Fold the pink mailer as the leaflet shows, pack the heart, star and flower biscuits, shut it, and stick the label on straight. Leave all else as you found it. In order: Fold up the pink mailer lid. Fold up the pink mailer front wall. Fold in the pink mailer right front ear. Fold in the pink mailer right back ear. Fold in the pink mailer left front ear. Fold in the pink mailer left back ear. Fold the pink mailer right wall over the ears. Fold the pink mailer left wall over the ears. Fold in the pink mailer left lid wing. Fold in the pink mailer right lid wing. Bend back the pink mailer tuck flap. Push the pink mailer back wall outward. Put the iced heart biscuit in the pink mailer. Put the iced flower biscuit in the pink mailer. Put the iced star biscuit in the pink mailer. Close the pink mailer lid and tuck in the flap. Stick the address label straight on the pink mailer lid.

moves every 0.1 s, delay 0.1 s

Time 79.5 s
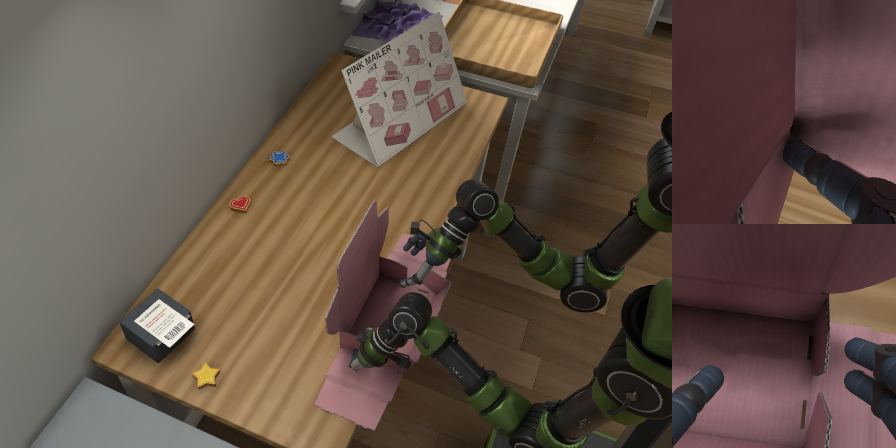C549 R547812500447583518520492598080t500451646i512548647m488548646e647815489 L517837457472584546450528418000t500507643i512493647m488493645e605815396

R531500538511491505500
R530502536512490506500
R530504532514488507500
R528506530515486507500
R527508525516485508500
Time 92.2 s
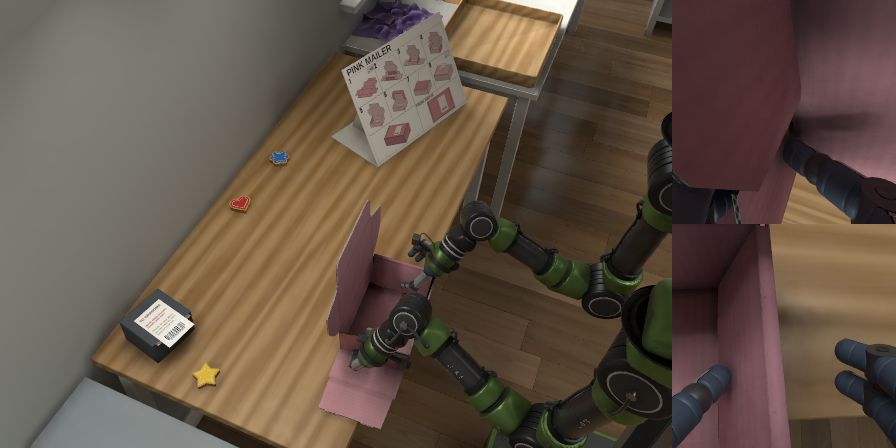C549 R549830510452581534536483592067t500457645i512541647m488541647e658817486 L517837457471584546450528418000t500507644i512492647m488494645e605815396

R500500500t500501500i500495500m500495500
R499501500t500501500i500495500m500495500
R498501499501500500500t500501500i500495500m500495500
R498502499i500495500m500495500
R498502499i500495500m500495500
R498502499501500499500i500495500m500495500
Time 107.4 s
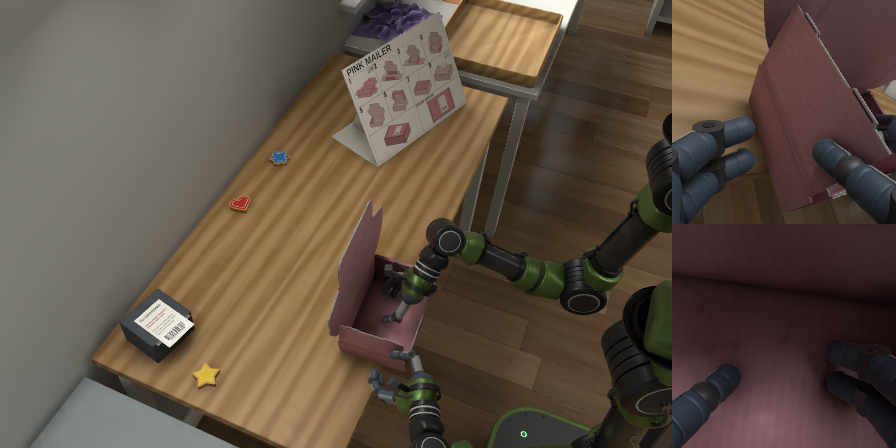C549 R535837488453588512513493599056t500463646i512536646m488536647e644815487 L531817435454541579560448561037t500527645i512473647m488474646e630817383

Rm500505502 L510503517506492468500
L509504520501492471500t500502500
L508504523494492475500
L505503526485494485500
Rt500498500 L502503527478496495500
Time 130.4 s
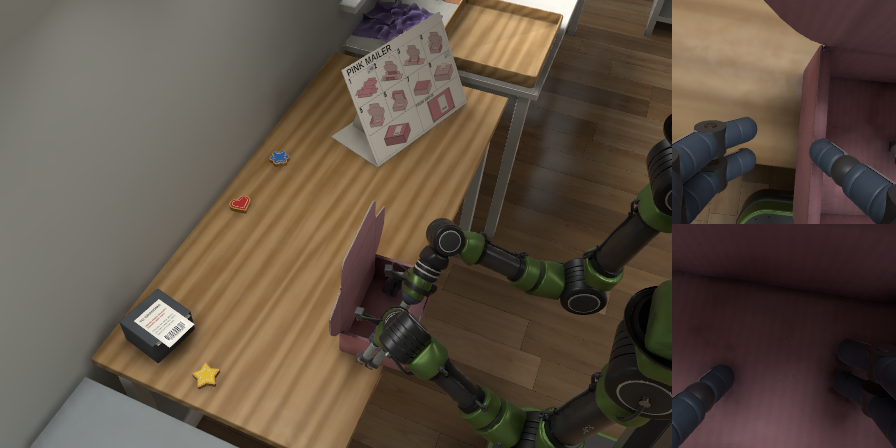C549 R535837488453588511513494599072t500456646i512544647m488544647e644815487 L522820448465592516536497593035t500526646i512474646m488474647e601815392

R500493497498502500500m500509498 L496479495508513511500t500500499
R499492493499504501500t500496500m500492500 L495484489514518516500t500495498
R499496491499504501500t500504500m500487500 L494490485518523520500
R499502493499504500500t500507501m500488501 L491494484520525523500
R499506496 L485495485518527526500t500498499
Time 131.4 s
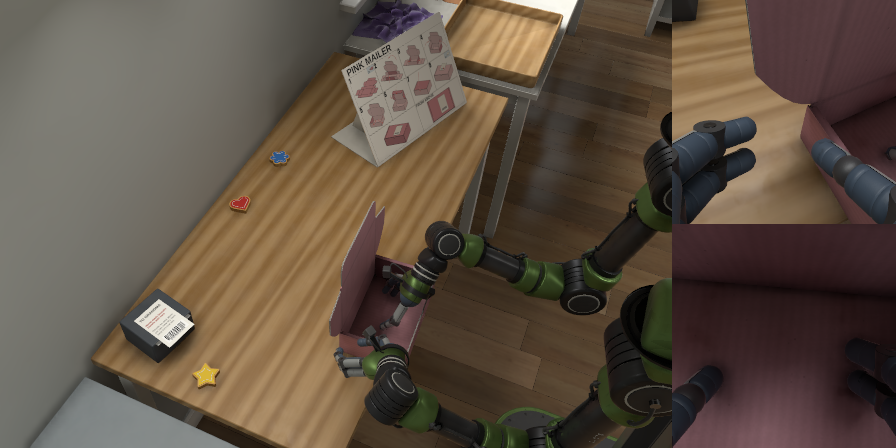C549 R534837486454588512518496598081t500451646i512548646m488550646e644815486 L512812442446558562578506562036t500527645i512474646m488474647e605816385

Rm500497501 L473503511498512522500
L476504520498510518500
Rm500496502 L488504530497507514500
Rm500495502 L504504533497504509500
L519502526496500505500
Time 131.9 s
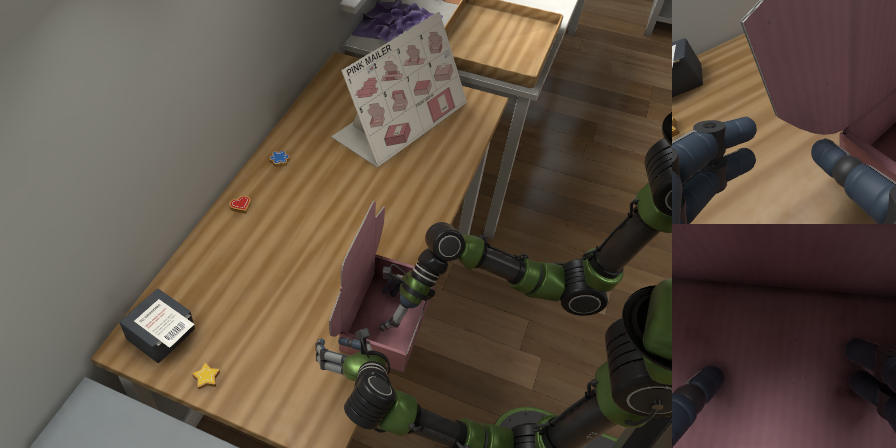C549 R534837486454588513518495598081t500451645i512548646m488550645e644815486 L502813446443543570582531548036t500527645i512474646m488474647e599815386

Rt500499500m500494502 L530501514495498503500
L535499505496496499500
L537498502497495496500
Rm500493502 L536497507499494492500i500503500
L534496515500493490500
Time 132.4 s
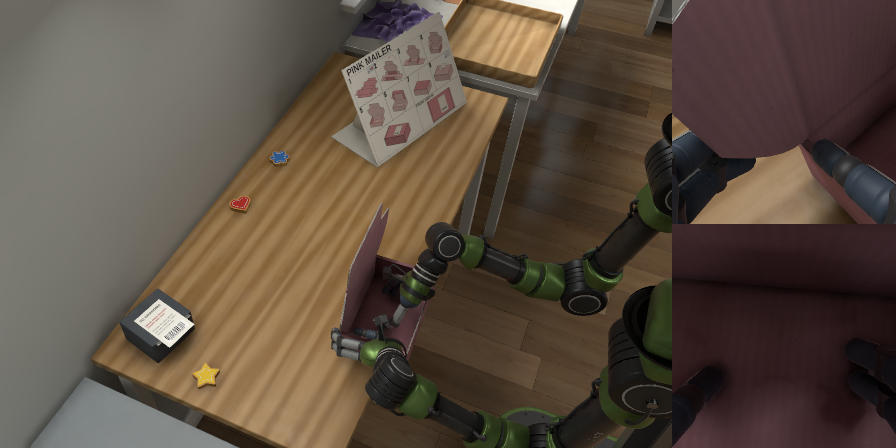C549 R534837486454588513518495598081t500451645i512548646m488550646e644815486 L512814452440545566580536548037t500527645i512471647m488474647e607816386

Rm500492502 L529495523501492489500i500505500
Rm500492503 L523495529502492489500i500506499m500502499
L514495534502493489500i500508499
Rt500499501m500491503 L506495537501494490500i500509499
L496496537500496492500i500509499
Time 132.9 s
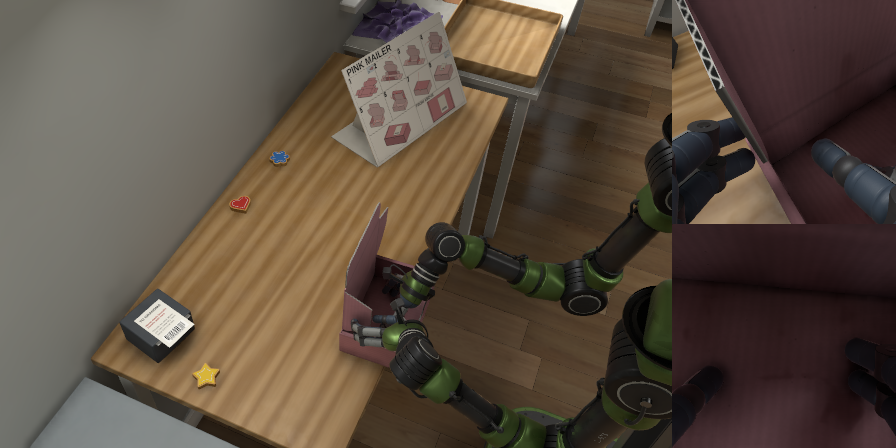C549 R534837486454588514519495598081t500451645i512548646m488550647e644815486 L522812460440553560579524557038t500527645i512470647m488474646e612817386

L490497535500497493500i500511498
Rm500491501 L485500529500499494500
Rm500496501 L484500522500499495500
Rt500505500i500497500m500497500 L487501514
Rt500509499i500493500m500495500 L494501506i500499500
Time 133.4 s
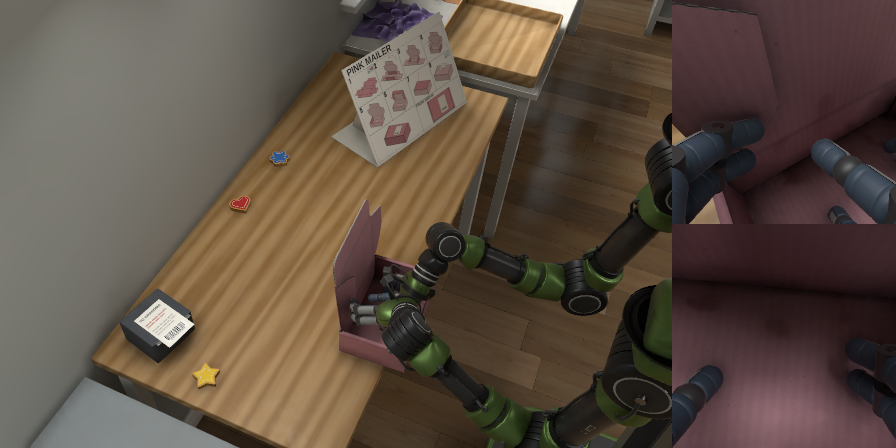C549 R534837486454588514519495598081t500450646i512548646m488549647e644815486 L519811472443558558578516560033t500527645i512480645m488474646e604815392

Rt500511499i500492500m500492500 L504500497500501501500
Rt500509499i500496500m500492500 L514500488500501502500i500496501
Rt500503500i500501500m500492501 L518500479500501504500i500494502
R502511501t500500501i500503500m500494501 L518501472500501505500i500493502
Rt500498501i500504501 L513502468500501505500
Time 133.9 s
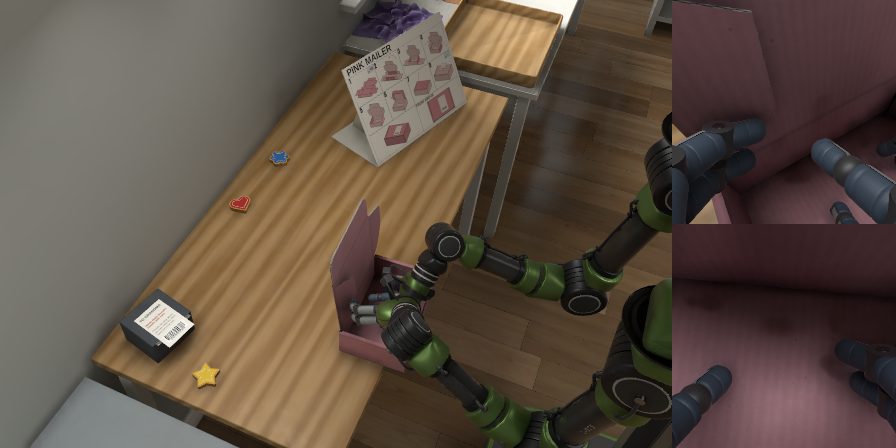C549 R534838486454588513518495598072t500457645i512541646m488550645e644815486 L520811470443558558578517560033t500527645i512479645m488474646e606816391

Ri500503500m500496501 L508503466499501503500i500495501
Rt500497500i500503500 L505502467497499500500
L503501471495497497500
Rm500497502 L502500479i500501500
Rt500496501i500501500 L501500489497497497500
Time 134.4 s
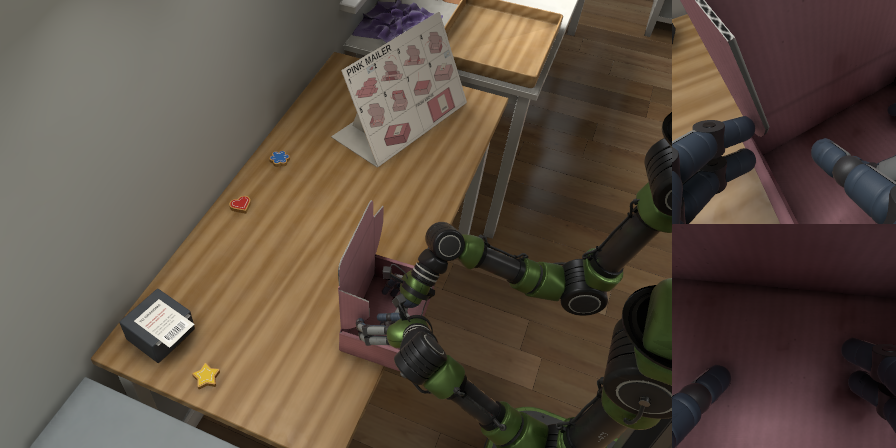C549 R534838486454588513518496598075t500456645i512546647m488550645e644815486 L524812458441557557578521560036t500527645i512473647m488474646e613817386

Ri500501500
L500500499
Rt500496500m500498501
Ri500501500
R502510500t500504500i500492500m500494501 L501500500t500504500i500496499m500495500
R503500502499499499500t500513499i500485499m500487501 L507499500501496496500t500513500i500488499m500487500
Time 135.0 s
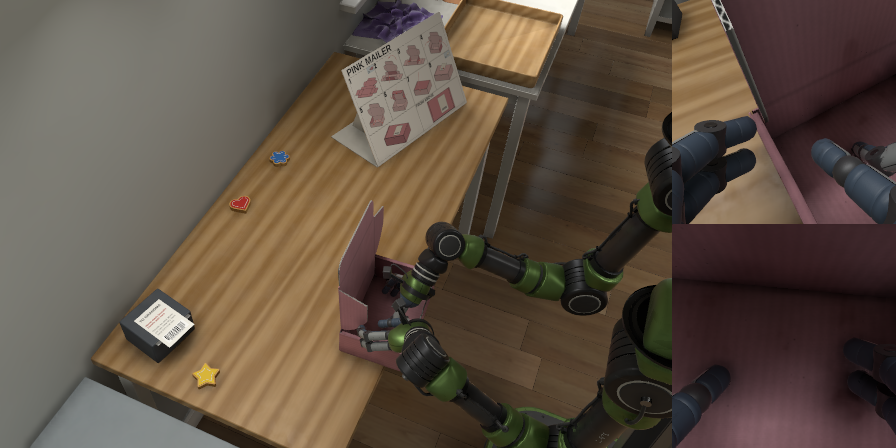C549 R534837486454588513518495598075t500455645i512547647m488549645e644815486 L524812455441560554577520561036t500527645i512474647m488474646e613817386

R504487504t500523496i500478497m500478499 L514498501501491491500t500521500i500480500m500479501
R506471508499498500500t500530493i500476496m500472498 L520497502502487487500t500518500i500482500m500482500
R509456510499498503500t500526492i500478495m500472496 L524497504501484485500
R518447515499500508500t500521493i500480495m500478495 L526497511500483485500
R526445520498502513500t500489506i500506504m500502503 L525498521498483485500m500498500
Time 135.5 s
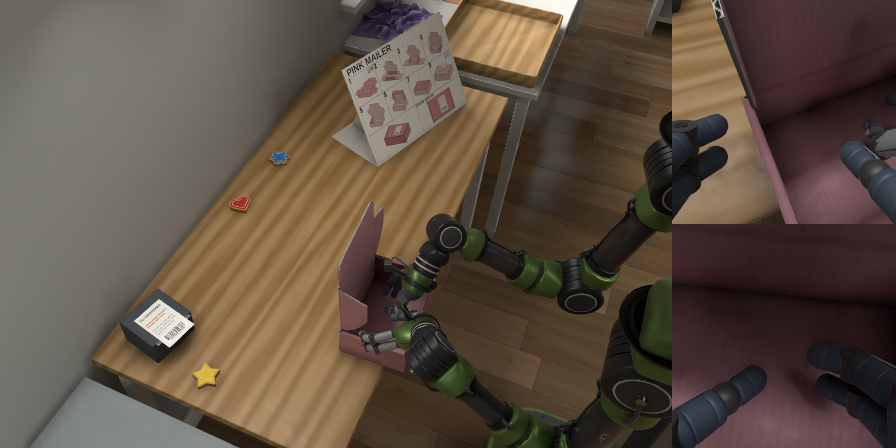C549 R535831488454588511517496599021t500484640i512520643m488524644e643815487 L529812455443566548571511570076t500547646i512454647m488454647e616817385

R532450531497501517500i500512505 L521502537495483487500
R531459537496499518500 L517505546493485488500
R522474530497498513500 L511506537494489492500
R512487518
L503501508
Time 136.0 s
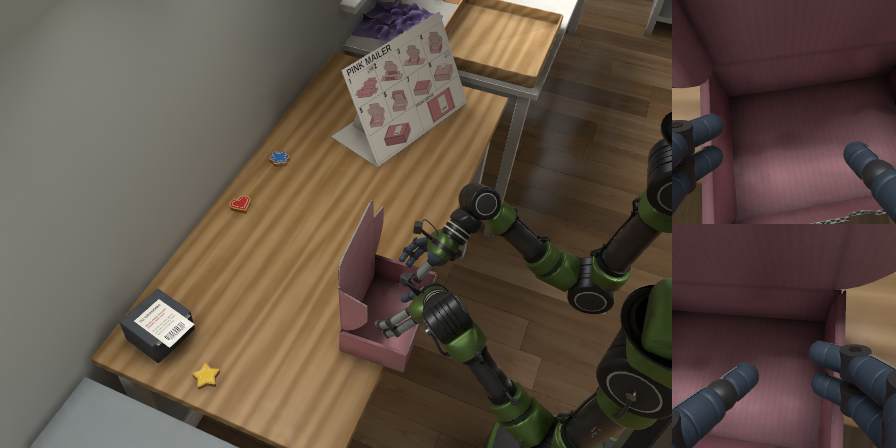C549 R545813499438578508517504599034t500474645i512525646m488525647e652816489 L537813467447578531555504583079t500549645i512453646m488452647e612817390

hold
hold
hold
R504499523499494506500 L498517511498498496500
R507499546499487511500 L494535521495497493500
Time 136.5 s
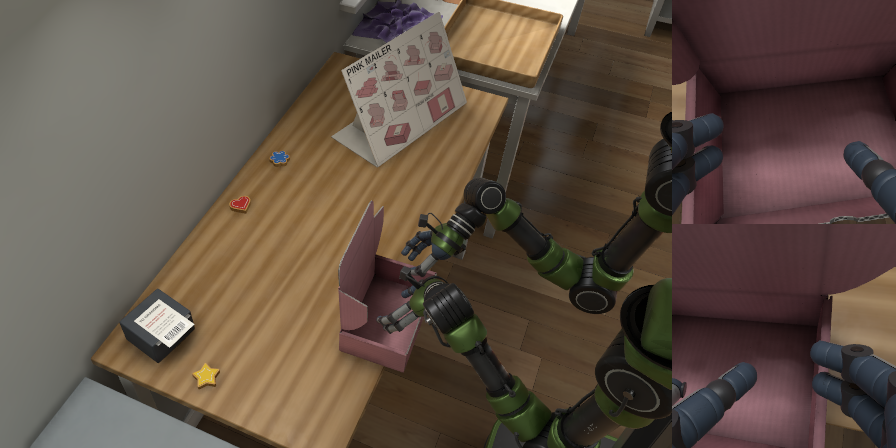C549 R546812501436576507516504599035t500473646i512526646m488526647e652816489 L537813469447580529553504584079t500549645i512453646m488452647e611817391

R506501564502480516500 L489550525494497490500
R502503569506476519500 L486555522494499490500
R495504560512476520500 L487550515496500492500
R490502547517478521500 L490541509497500495500
R485501533519481519500 L495532504
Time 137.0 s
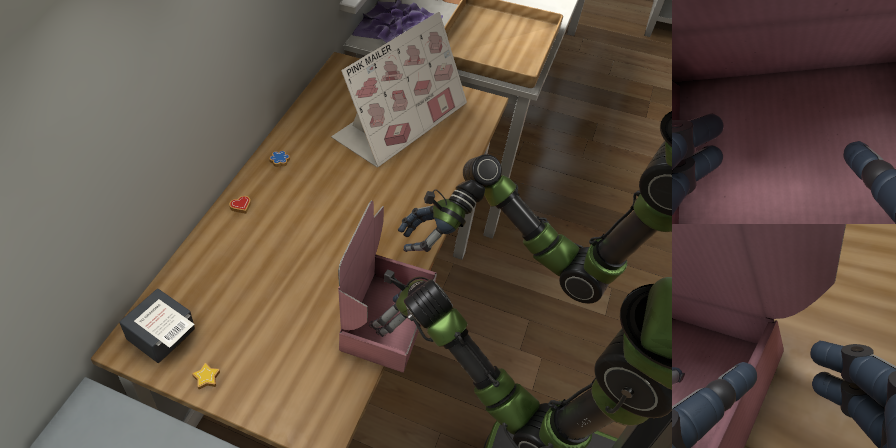C549 R546812522423563492491501600035t500473646i512526646m488526647e649815496 L533830477456587523552504586079t500549645i512453646m488452647e607816396

R481501523519484517500 L498524501
R475502513517487515500 L500515500500500499500
R470503505515490513500
R469504490512493509500
R475504476510496505500 L500510498
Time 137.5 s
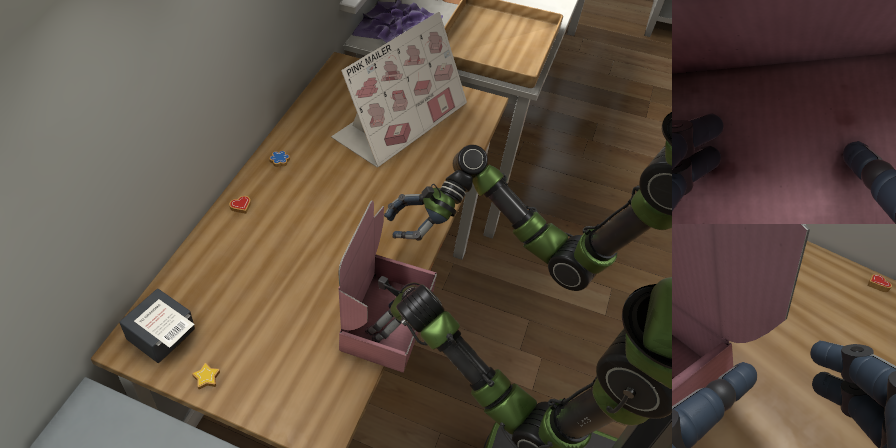C549 R538813531412545486472474592035t500473646i512526646m488526647e643813503 L532837479457588521552505586079t500548645i512453646m488451646e606815396

R492502469508499501500 Lt500502500m500502502
R508500468506501499500 Lm500503502
R520499471503503497500
R525499473500505496500
R522497470496506494500 Lm500503502
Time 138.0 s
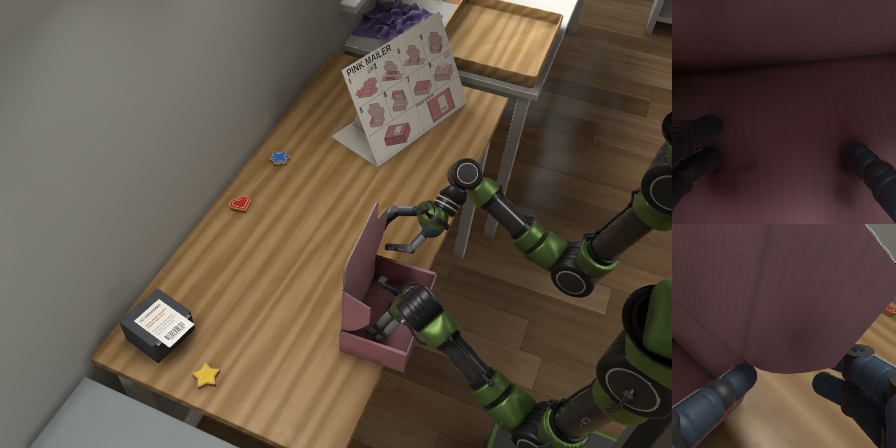C549 R535814521411544489471464589036t500473646i512527647m488526647e646814498 L532837478457588521551505586079t500549645i512453646m488451646e606815396

R516496467494507493500
R507495464492508492500i500495499 Lt500502501
R498494462491508493500i500493499 Lm500504503
R487494464491507493500i500492499
R479495468492506494500i500491499 Lt500503500
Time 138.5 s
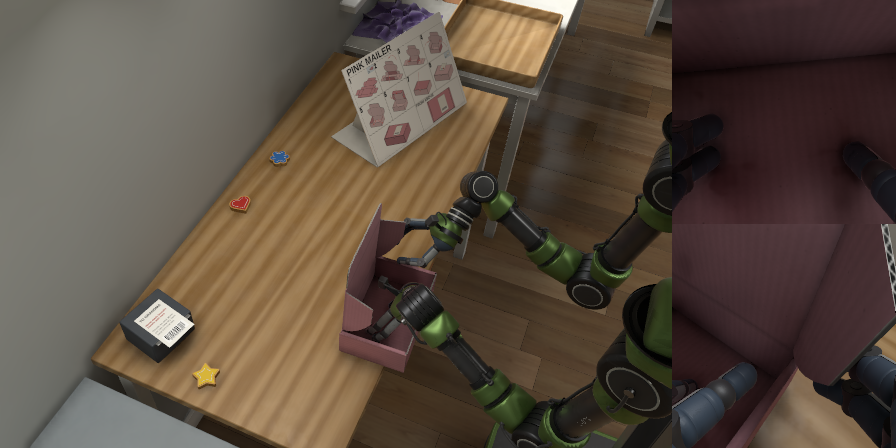C549 R541813510414552495478473594038t500473646i512531647m488526647e652816491 L532837479457588521551505586079t500548646i512453646m488451646e606815396

R472496475493504494500i500491499
R468498482495503495500
R468499489496502496500i500491498
R472500495496501497500 Lm500504501
R480501498i500496499
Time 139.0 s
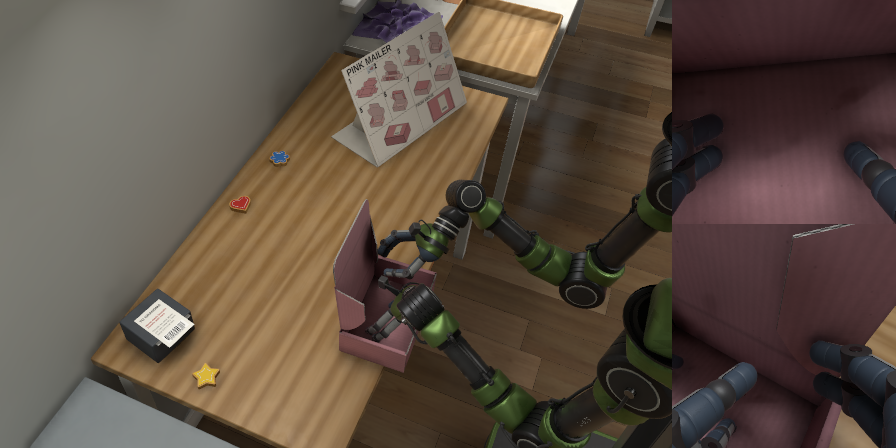C549 R532811501418557495482482597035t500473646i512524646m488526647e646815492 L532837478457588520551506586079t500549646i512453646m488452647e606815397

R490501500i500499500
R505500499501500500500i500502501
R518499499502499501500i500504501 Lt500502500
R528500503503499503500i500505501
R532501508503498503500i500506502
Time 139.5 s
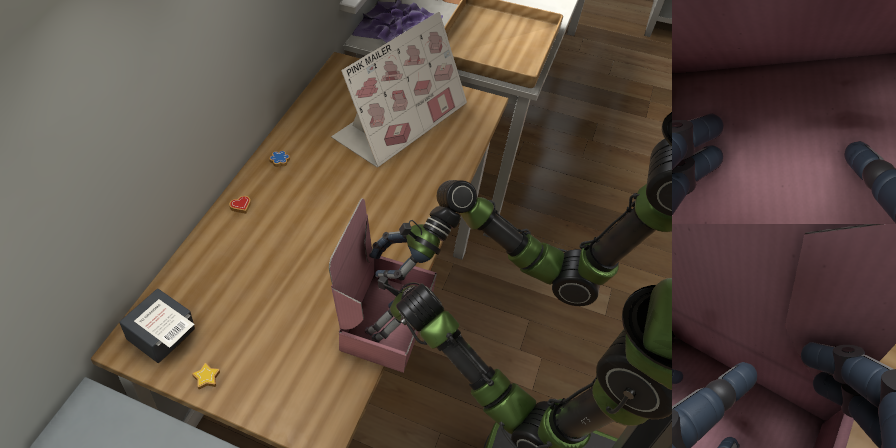C549 R529811500419558495482484597033t500473646i512520645m488526647e643814492 L532837478457588520551505586080t500549646i512453646m488452647e606815396

R532502514503499503500i500506502
R530503518503499501500i500505501
R526502520502502498500
R522501519502503495500i500501500
R515500514501503495500i500499500
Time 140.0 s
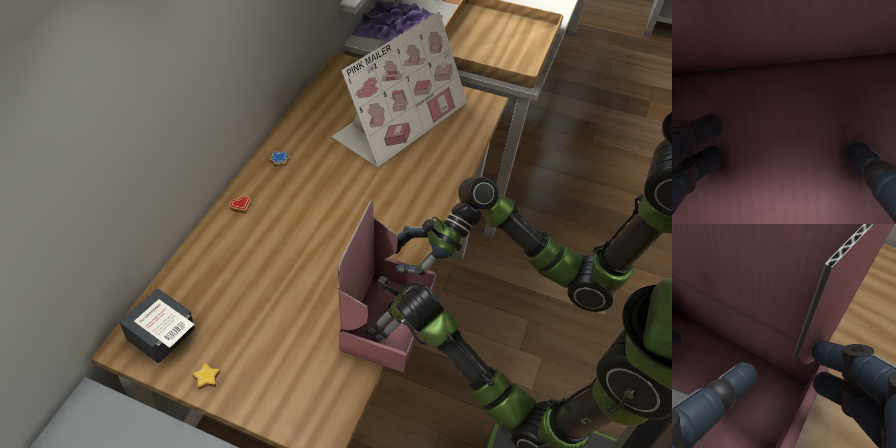C549 R541812505417556496482480596036t500473646i512527647m488526647e653816490 L532837478457588520551505586080t500549646i512453646m488452646e606815397

Lm500503501
hold
R501500501500501499500
hold
Lt500501500m500503502
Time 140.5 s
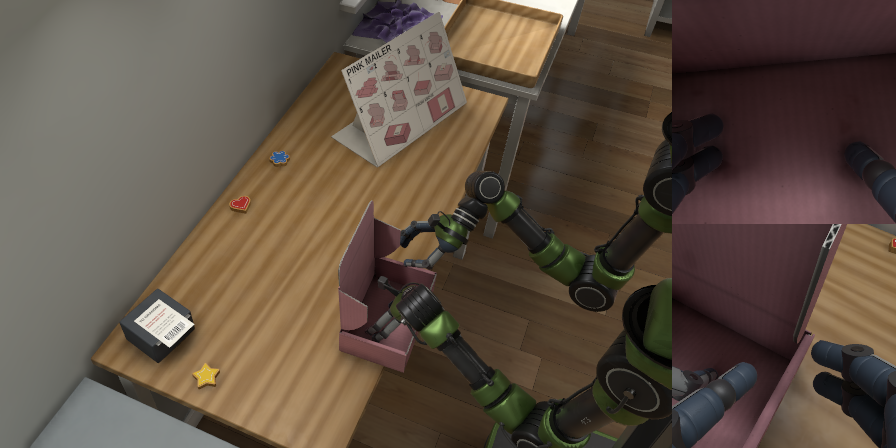C549 R545812509420560499483480596036t500473646i512526647m488526647e653816490 L532837478457588520551505586080t500549646i512453646m488452646e606815396

R501500501501500500500
R508496508506499502500
R515492515511498505500
R522487522516497508500
R526485524520496509500
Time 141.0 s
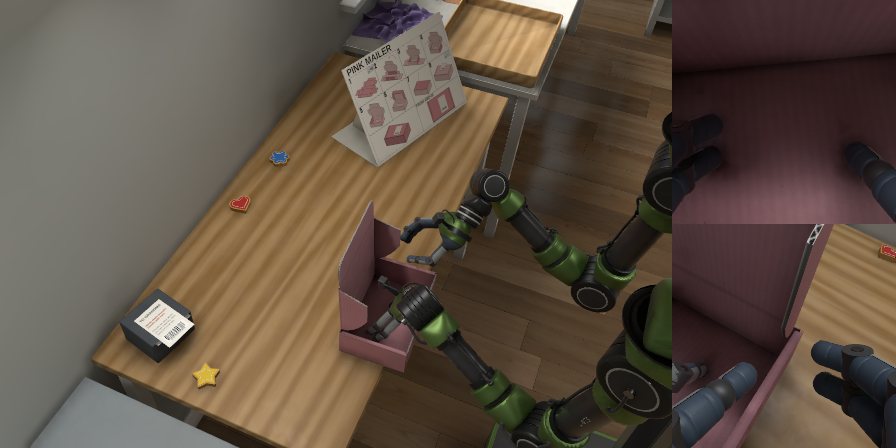C549 R548810512418557502483473595036t500473646i512526647m488526647e655817490 L532837478457588520551505586080t500549645i512453646m488452646e606815397

R523485522522495510500 Lt500502500
R517486517523493511500
R510488509523491511500
R503488503524489512500
R498487498529485515500
